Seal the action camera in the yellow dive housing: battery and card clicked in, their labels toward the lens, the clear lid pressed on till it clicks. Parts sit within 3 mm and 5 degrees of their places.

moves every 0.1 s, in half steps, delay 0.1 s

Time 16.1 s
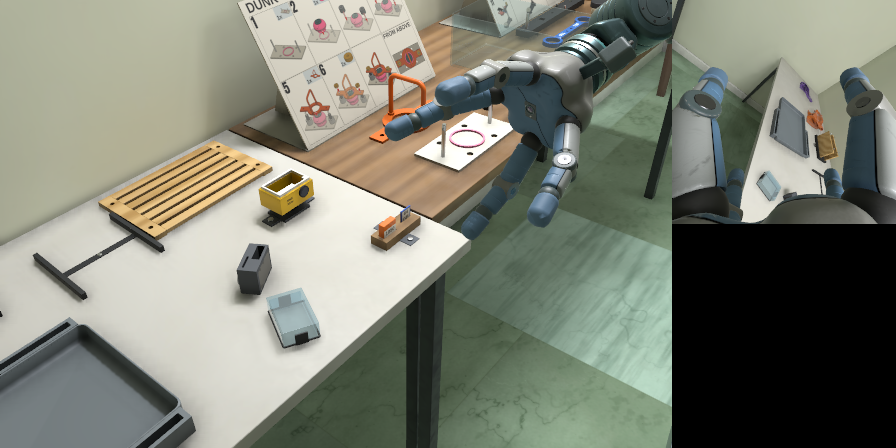C536 R532585386423529443439495579161t500407658i593500658m500593658r407500658e625533396

hold
R500494500
R500482500e500482500
R500466500e500464500
R500452500e500454500
R500446500e501454496
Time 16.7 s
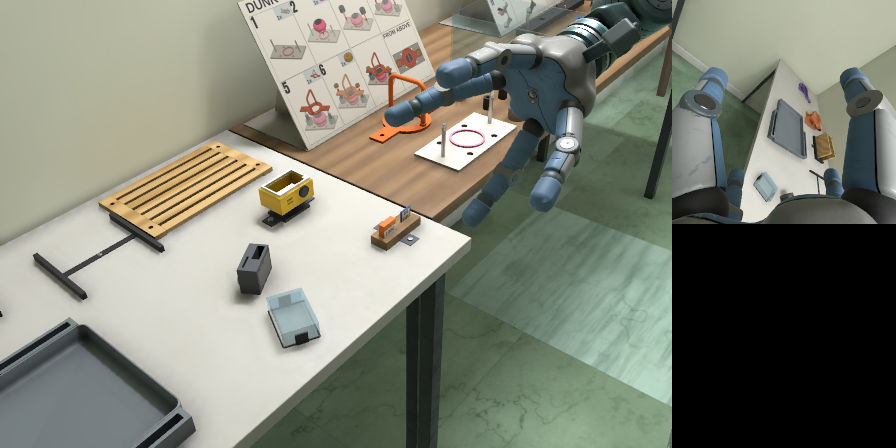C536 R532579386423529443439495579161t500407658i593500658m500593658r407500658e625530396

R500452500e501456498
R500460500e500458500
R500462500e499460502
R500470500e499462504
Re498476506
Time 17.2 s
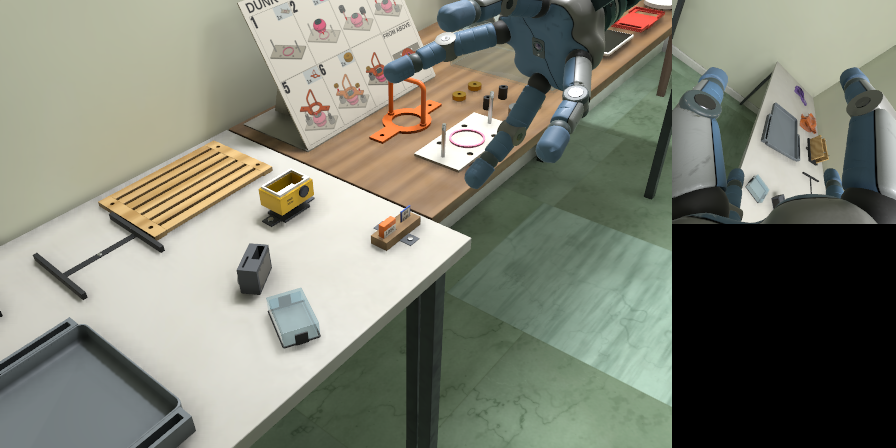C536 R532567386423529443439495579161t500407658i593500658m500593658r407500658e626518396

R500498500
hold
hold
hold
B501500500
B508500500
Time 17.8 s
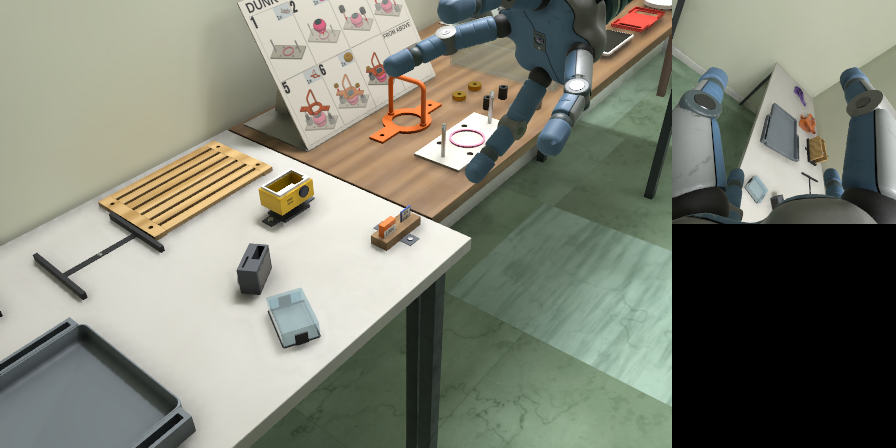C536 R532566386423529443439495579161t500407658i593500658m500593658r407500658e625515397

B521500500
B535500500
B547500500
R497500501 B554500500
B557500500
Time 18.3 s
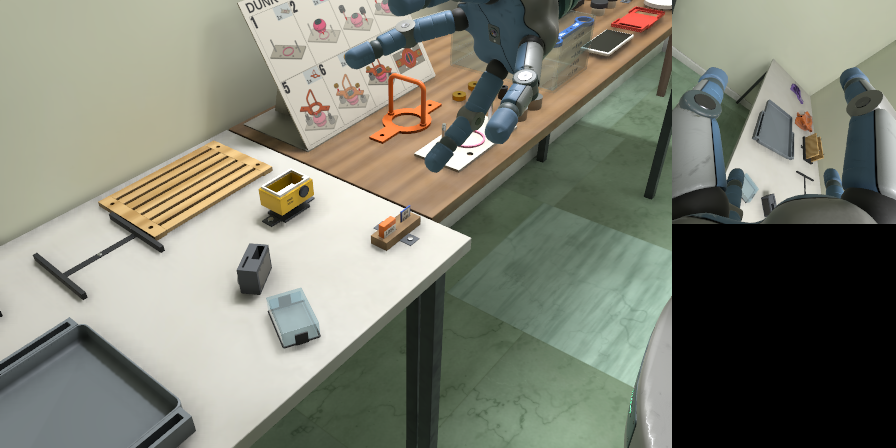C536 R520566393423529443439495579161t500407658i593500658m500593658r407500658e613515404

B555500499
B549500499
B539500500
B526500500
B511500500
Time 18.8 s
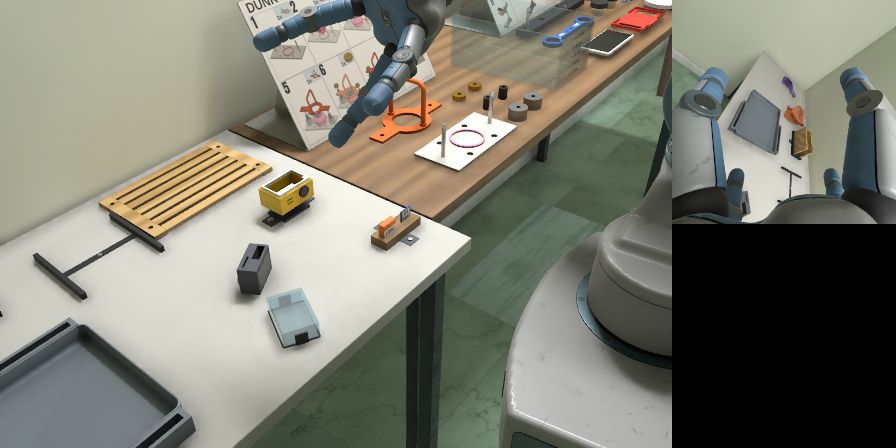C536 R496566409423529443439495579161t500407658i593500658m500593658r407500658e590515419

hold
hold
hold
hold
hold
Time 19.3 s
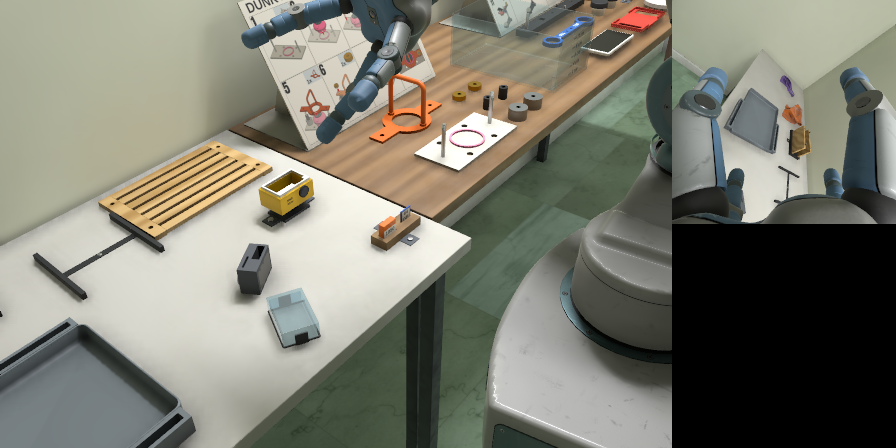C536 R494566410423529443439495579161t500407658i593500658m500593658r407500658e587515420

R499512502503504493500t500504500i496500500m500496500r504500500
R496528505504510484500t500512500i488500500m500488500r512500500
R495542507505516476500t500512500
R494552509507520471500t500511499i489500499m500489499r511500499
R492560510511524468500t500511499i490500499m500490499r510500499
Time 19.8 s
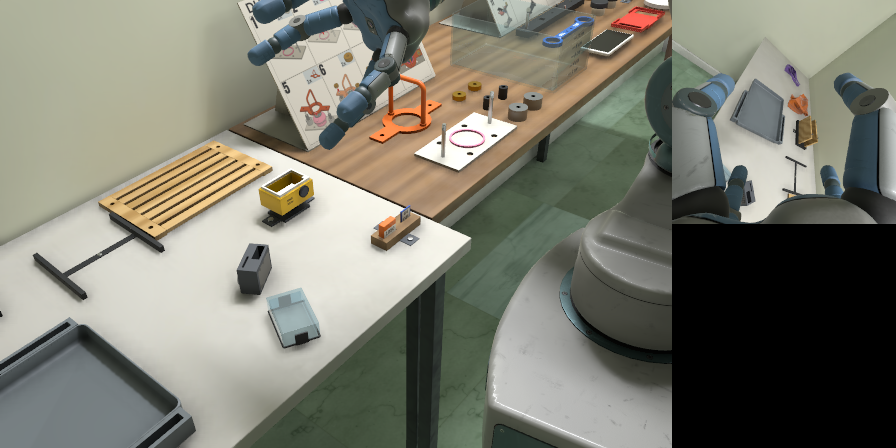C536 R493572411423538449444499583147t500417658i584500658m500584658r416500658e589514417

R489564511511528468500t500512500i489500500m500489500r511500500
R491564512513530468500t500513500i488500500m500488500r512500500
R491566512512532470500t500513500i488500500m500488500r512500500
R492566510513534473500t500512500i488500500m500488500r512500500
R492566510514536475500t500512500i488500500m500488500r512500500
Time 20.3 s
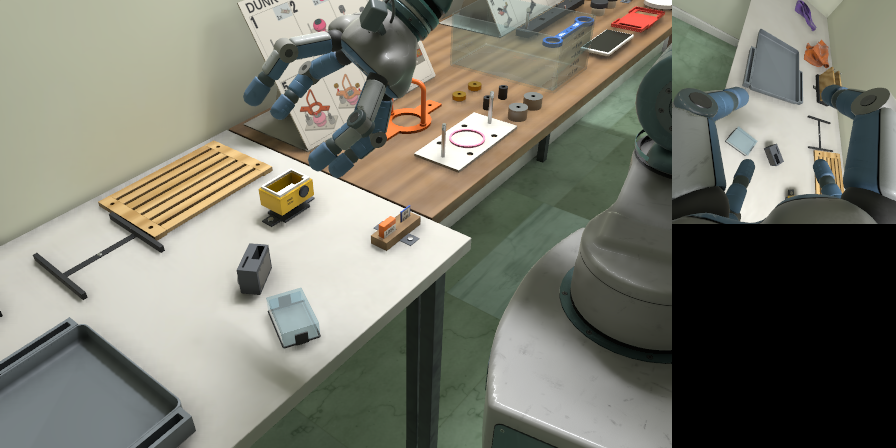C536 R491590414428563472467504594113t500436657i567500657m500567657r433500657e591512410

R491566512516538476500t500505500i488500500m500488500r512500500
R489566511515538478500t500505500i490500500m500490500r510500500e468502498
R487566510516540483500t500504500i495500500m500495500r505500500
R491566507517540485500i495500499m500495499r505500499
R491562507517536490500t500514498i480500496m500480496r520500496
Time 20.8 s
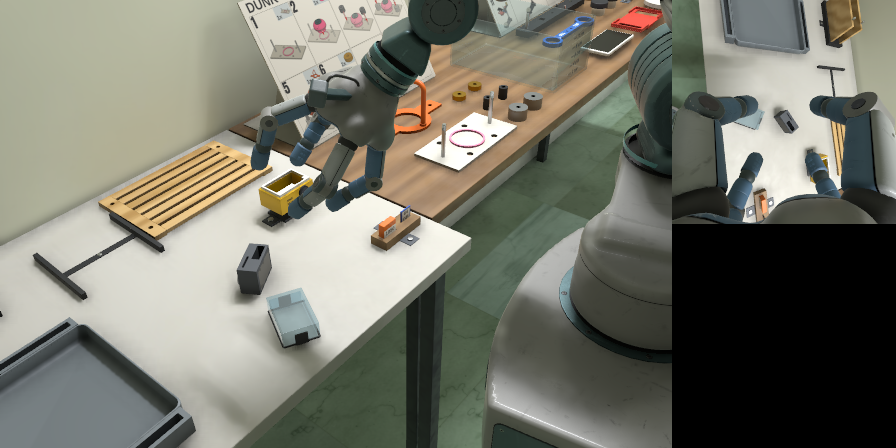C536 R489608418438578504501496600086t500448657i552500658m500552658r448500658e585512409

R491554507516530491500t500505499i492500499m500492499r508500499
R494540504513524494500t500497501i503500501m500503501r497500501
R495528502510516497500t500493501i510500502m500510502r490500502
R497516501504508500500
hold
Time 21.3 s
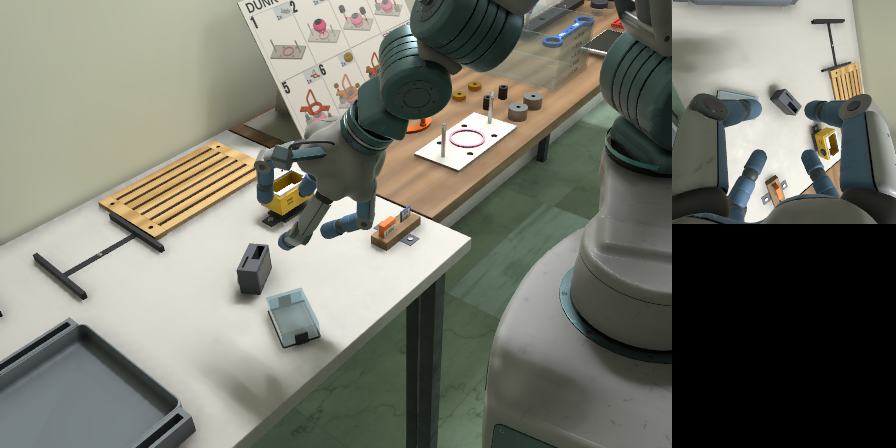C536 R487621421448580528525483595077t500451657i547500657m500547657r453500657e569515405

hold
R500500500
R499502502499500497500
R488508508495500491500
R476518516491500484500
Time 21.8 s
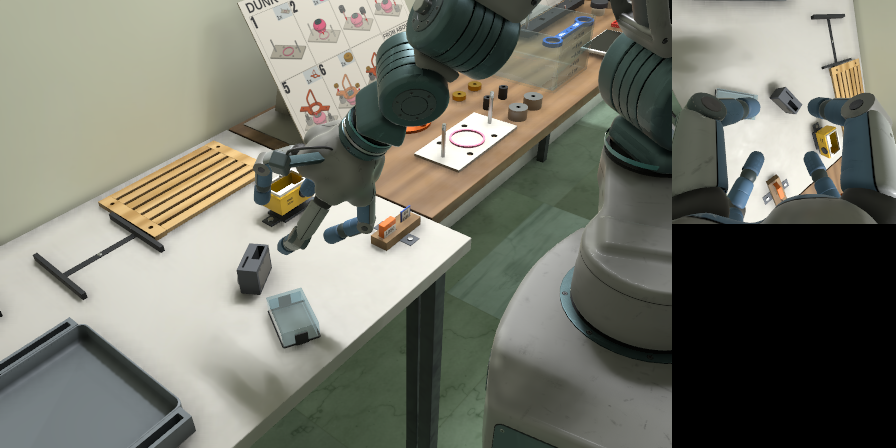C536 R487622421449581529526483595081t500450657i550500657m500550658r450500658e567516405

R462532526485500473500
R452540533480500464500
R446546539478500459500
R444546538478500459500
R447544537479500461500
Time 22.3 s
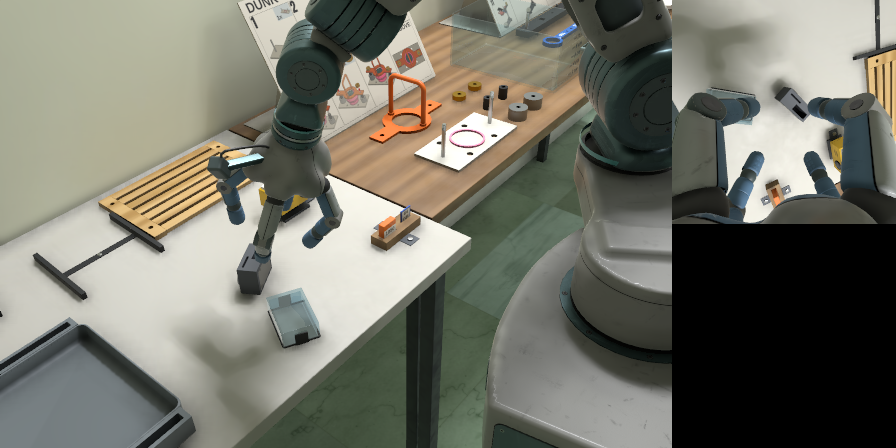C536 R476632428476596514522491597081t500450657i550500658m500550658r450500658e549521412

R452540533481500467500
R464532526484500474500
R476522518490500483500
R489510511
R497502503
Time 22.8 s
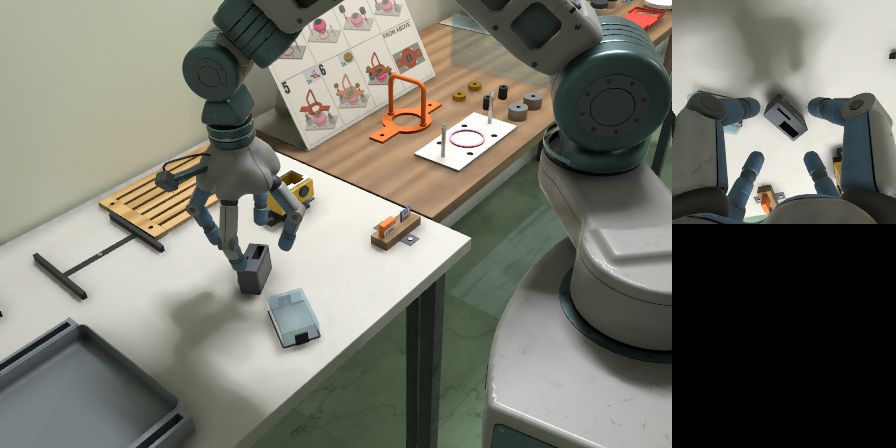C536 R467640435500600500520500598081t500450657i550500658m500550658r450500658e525533422

R500500500500500500500
hold
R500500500
R500502500t500504500i496500500m500496500r504500500
R500518500i493500499m500493499r507500499
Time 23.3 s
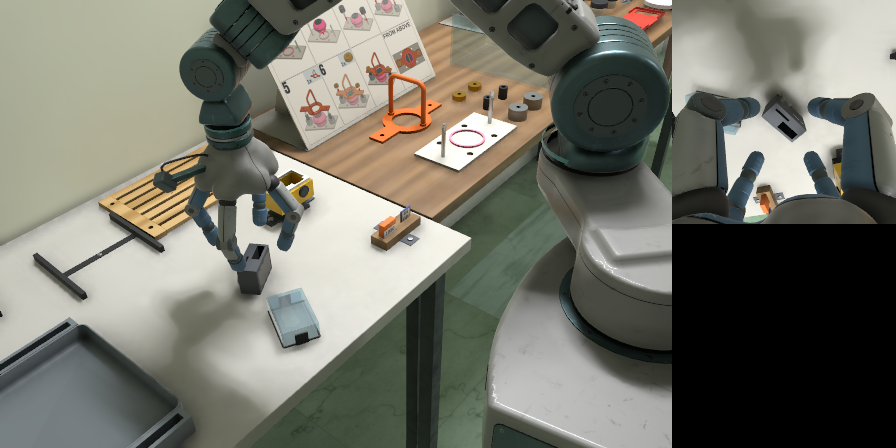C536 R466641435500600500520500598081t500450657i550500658m500550658r450500658e524534422

R499536502t500503500i497500500m500497500r503500500
R499542502t500506499i491500498m500491498r509500498
R502536501t500501500i501500500m500501500r499500500
R500520500t500499500
Ri504500501m500504501r496500501
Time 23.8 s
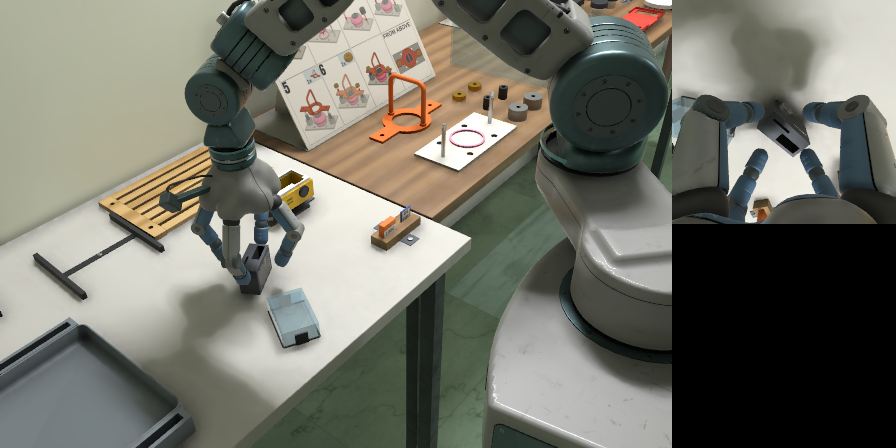C536 R467649435501600500520500598069t500456657i543500657m500543657r457500657e521537423

R500500500
Rt500506500i495500500m500495500r505500500
Rt500511500i488500500m500488500r512500500
Rt500511500r512500500
Rt500511500i488500500m500488500r512500500
Rt500499500i488500500m500501500r512500500
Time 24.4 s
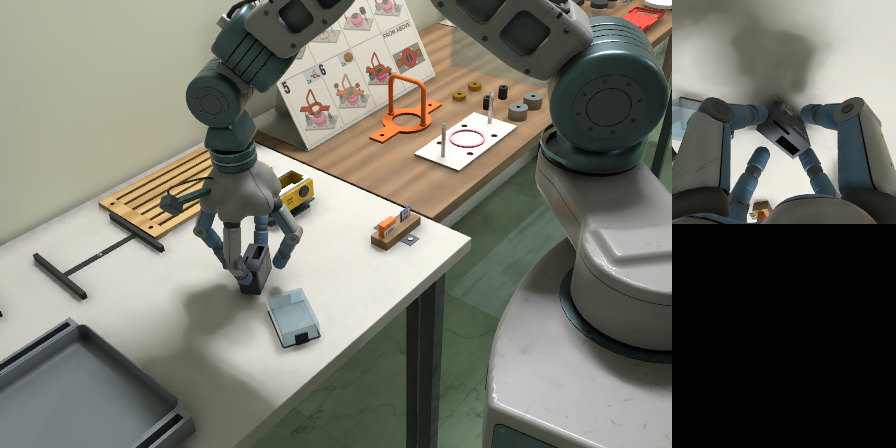C536 R466649435500600500520500598059t500462658i537500657m500539658r463500657e520538423

Ri488500500r512500500
Rt500498499i488500500r512500500
Rt500502499i494500500m500497499r506500500
Rt500508498i495500497m500488497r505500497
Rt500514496i487500492m500479493r513500492
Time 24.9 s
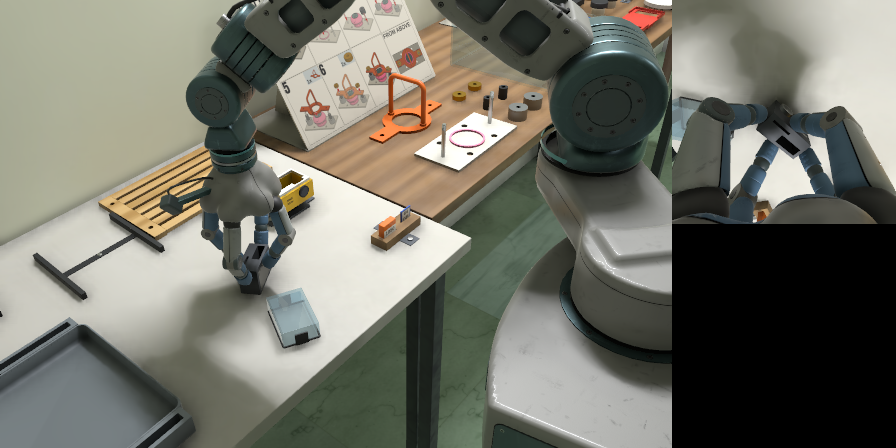C536 R466649435500600500520500598059t500462657i523500658m500539658r477500658e521538423

R500498500t500517494i481500488m500474490r519500488
R500488500i482500490
R500476500r517500491
R500464500t500515495i483500491
R500456500
R500454500
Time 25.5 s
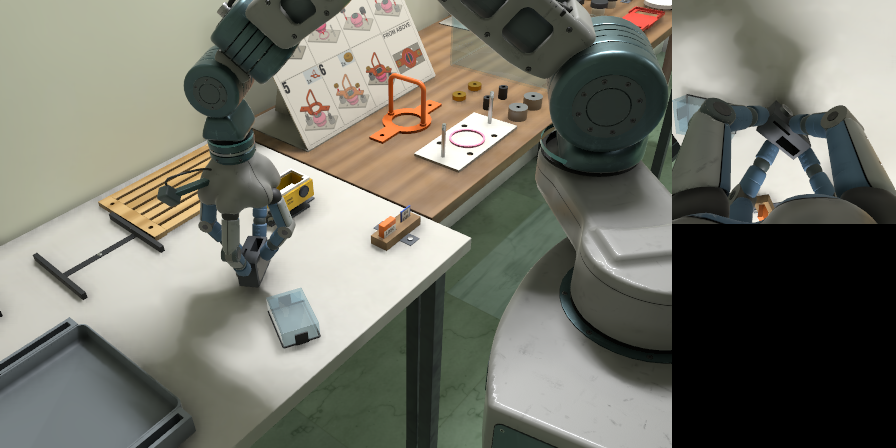C536 R466645435500600500520500598056t500463657i522500656m500538657r478500656e522536423

R500460500
R500476500
hold
hold
R500500500
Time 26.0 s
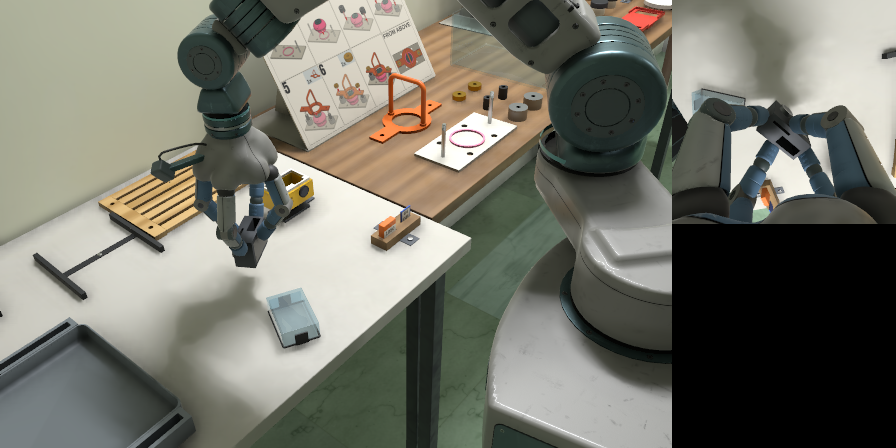C536 R466637435500600500520500598056t500463657i522500656m500538657r478500656e525532422

R500496500
R501476503500498500500
R502456505502492501500
R503452519502468501500
R507462531502444501500
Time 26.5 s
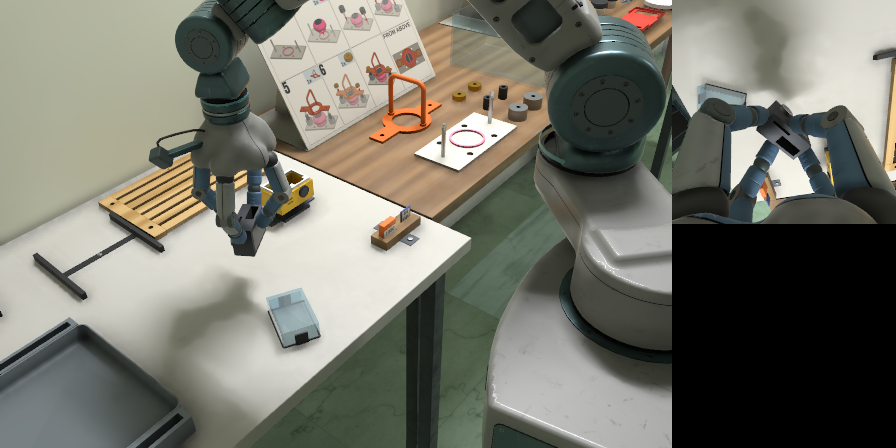C536 R467631436500600501515499599056t500463657i522500656m500538657r478500656e527530422

R509480542504430500500
R512492546504424500500e516508515
R511498548504422500500t500516495i484500492r516500492
R511498548507422499500
R509498547507422499500
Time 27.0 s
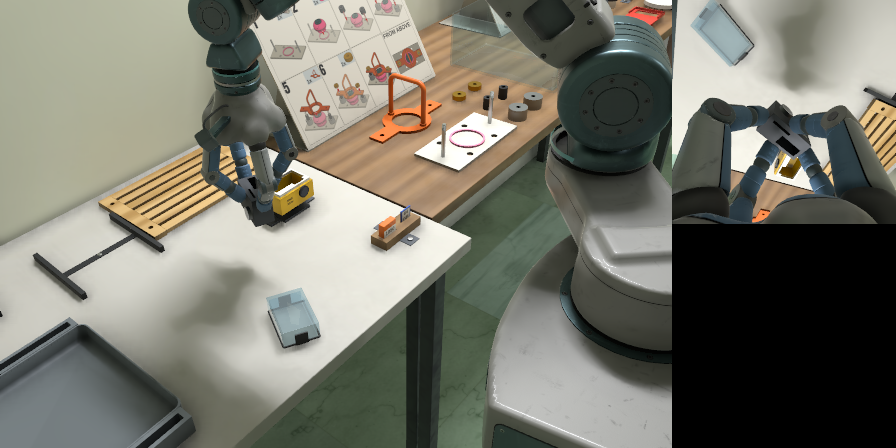C536 R469627448498600504451496587056t500463657i522500656m500538657r478500656e532529425

R510498545506420496500
R512500546506420496500
R512500546508422497500
R510498545508422497500
R511498548509420495500
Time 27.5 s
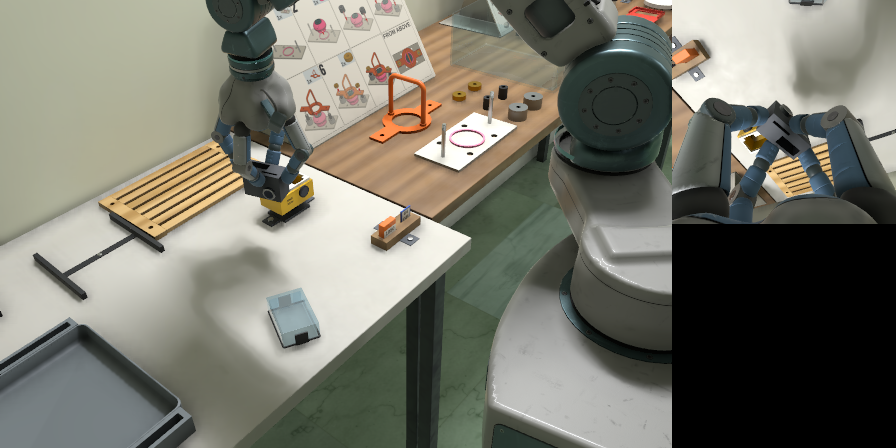C536 R472627460497600508406494532056t500463657i522500656m500538657r478500656e534530429

R509498547507420494500
R510498545507422492500e507512516
R512498546509422493500
R512500546509422493500
R507498542507428492500t500516494i485501492m500474489r515501492
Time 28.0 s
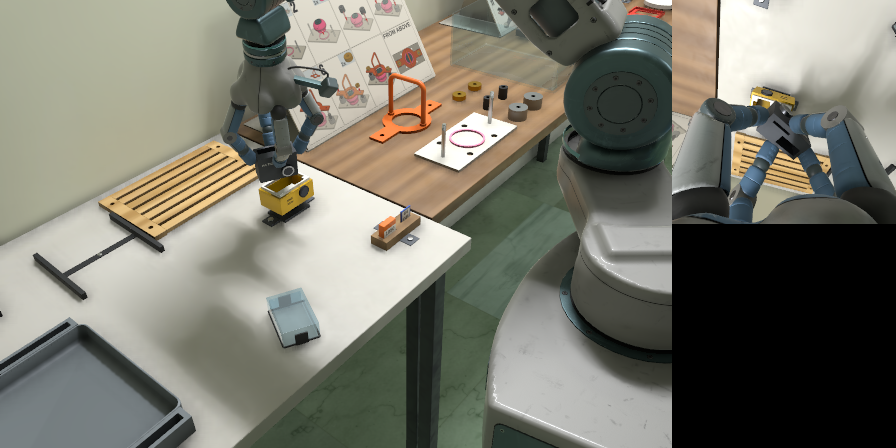C536 R475626473495599512408500461056t500463657i522500656m500538657r478500656e536532433

R507502535507440492500
R506512524506458496500
R505520515503476497500
R502516505503490499500
hold
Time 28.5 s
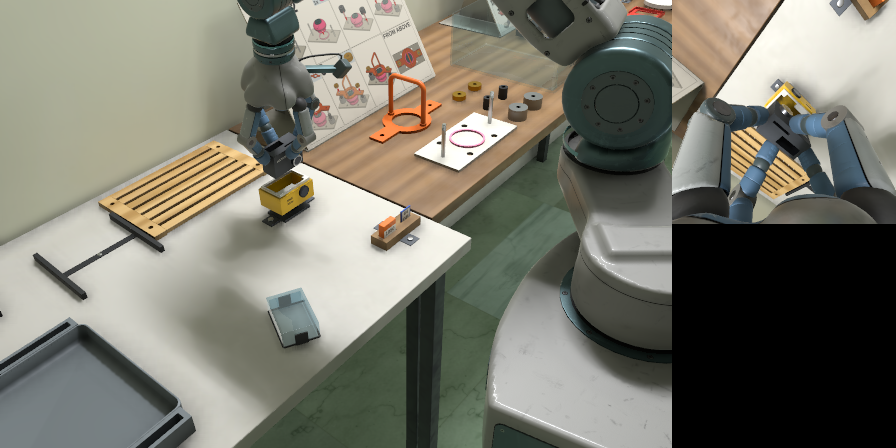C536 R477629480495599514431507428056t500463657i522500656m500538657r478500656e536533436

R501500498500500500500
hold
R500502500
R499512497
R500524496501498498500i485501493r515501493
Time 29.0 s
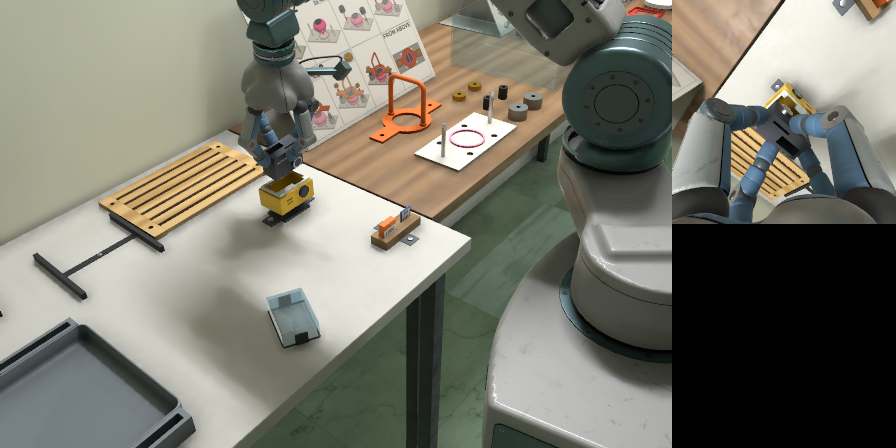C536 R477630480494599514432507427056t500463657i522500656m500538657r478500656e535534436

R499524497
R499516497
R500508494
R501504492498500499500
R498504499491500496500
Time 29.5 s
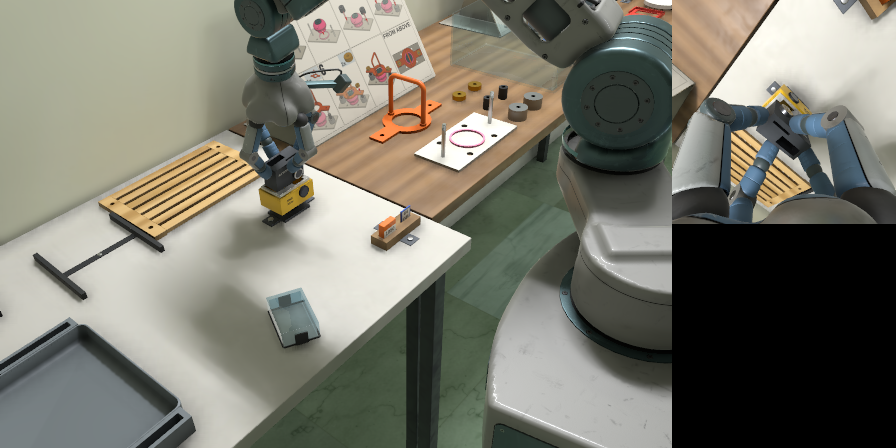C536 R477635478495599514432507427056t500463657i522500656m500538657r478500656e534535436

R497506507481500493500
R496508509480500492500
R496508509483500493500
R500508506488500497500i486501493r514501493
R500508504
